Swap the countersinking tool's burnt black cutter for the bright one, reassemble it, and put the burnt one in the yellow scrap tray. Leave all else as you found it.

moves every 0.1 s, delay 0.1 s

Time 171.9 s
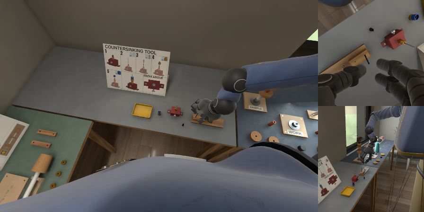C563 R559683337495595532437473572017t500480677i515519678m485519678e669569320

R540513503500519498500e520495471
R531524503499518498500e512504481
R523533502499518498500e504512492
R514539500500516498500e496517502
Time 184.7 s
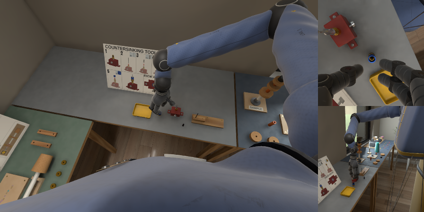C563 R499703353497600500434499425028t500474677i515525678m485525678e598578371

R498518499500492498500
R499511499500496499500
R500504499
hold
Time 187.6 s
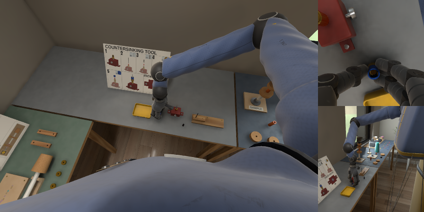C563 R499719353500600500443500418010t500484676i515517678m485515678e595587370

hold
R499498499
R499491499
R499482499
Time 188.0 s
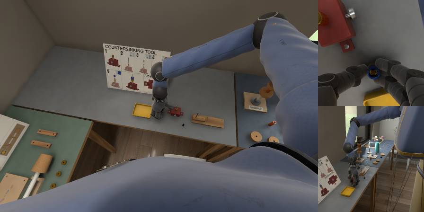C563 R499718353500600500443500418010t500484677i515517678m485515678e595586370

R499470500500496500500e503477506
R500460500500490499500e503470508
R502455500500486499500e505467507
R504455499500483499500t500507497i500493497m500495498e508467505
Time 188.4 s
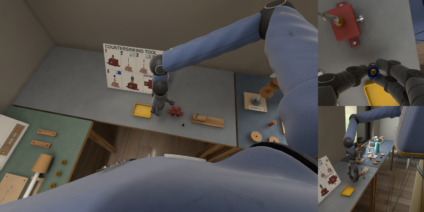C563 R500703354500600500453500412010t500484677i515517678m485515678e596575373

R506459500500482500500t500508497i500492497e511469502
R509465500499481500500m500494498e513472500
R512472501499481499500e515476499
R514477502500482499500e516480497
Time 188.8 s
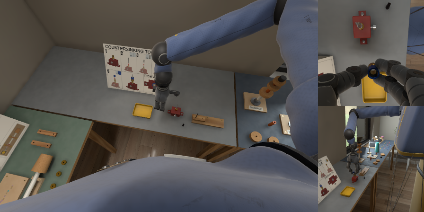C563 R504688354500600500479500402009t500484676i515517678m485515677e601563374

R516483501500482499500e521484495
R521489501499482500500e524488491
R531495502499482500500e534491486
R538500503500483500500e540494482
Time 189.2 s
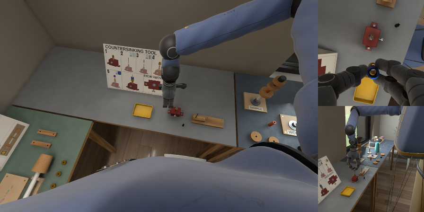C563 R514684355500600500506500400009t500484676i515517678m485514677e611557370

R533504503500484500500e533496484
R522506501500486500500e522500488
R510507500500490499500
R502506499500494499500
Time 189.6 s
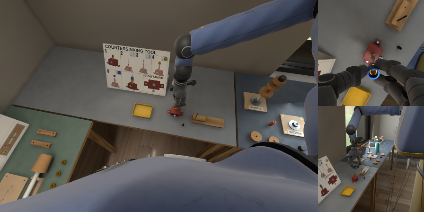C563 R524686356500600500526500403009t500484676i515517678m485514677e620556366

R499503499t500507497i500493498m500496499
R499500499500499500500t500506498i500494498m500497500
Rm500497499
hold
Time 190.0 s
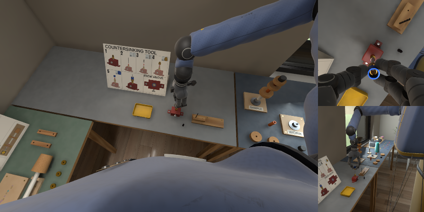C563 R524688356500600499529500404010t500484677i515517678m485515678e621557365

hold
hold
hold
R499501499500500499500
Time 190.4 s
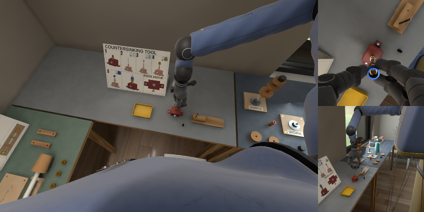C563 R524688356500600500528500404010t500484677i515517678m485515678e621557366

R499503499
R499504499500500498500
R500504499500500498500
R499505499500500498500
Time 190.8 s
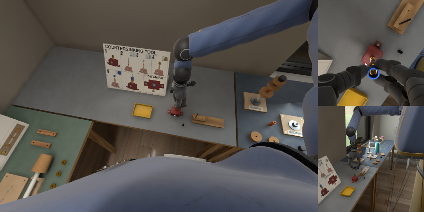C563 R524690356502600499528499404010t500484677i515517678m485515678e618558367

R499505498
R499504498500500499500
R499504499
R499505499
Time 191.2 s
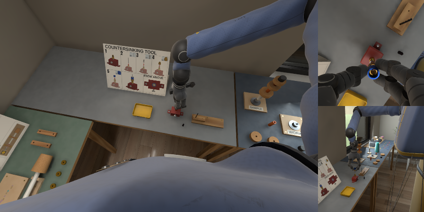C563 R524692356504600499528498404010t500484677i515517678m485515678e617560367

R499505499
R499505499
R499504499
R499504499
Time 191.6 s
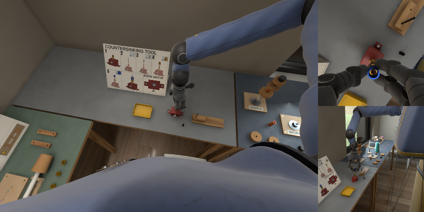C563 R524695356504600499528498404010t500484677i515517678m485515678e616562367

R499504499
R499504499
R499504499
R499505498
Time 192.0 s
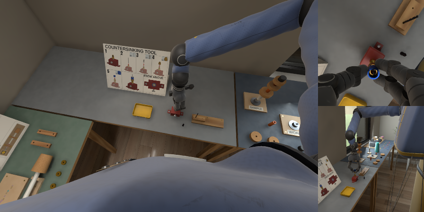C563 R524697356504600499528498404010t500484677i515517678m485515678e616563367

R499505498
R499505499
R499504499
R499504499
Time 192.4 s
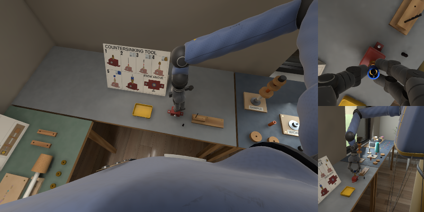C563 R524700356504600499528498404010t500484677i515517678m485515678e616565367

R499504499
R499504499
R499504499
R499498499m500496499
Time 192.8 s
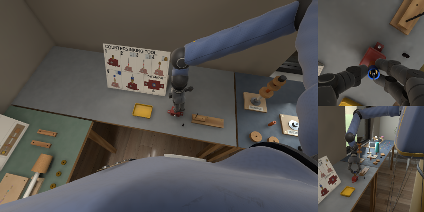C563 R524702356504600499528498404009t500484677i515517678m485515678e616567367

hold
hold
hold
hold
hold
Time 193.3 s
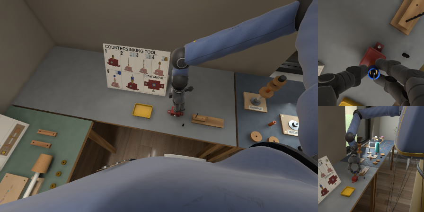C563 R524701356504600499528498404010t500484677i515517678m485515678e616566367

R500499499501506500500
R500499499501514501500
R500499499501528502500
R501499498501542501500e513508492
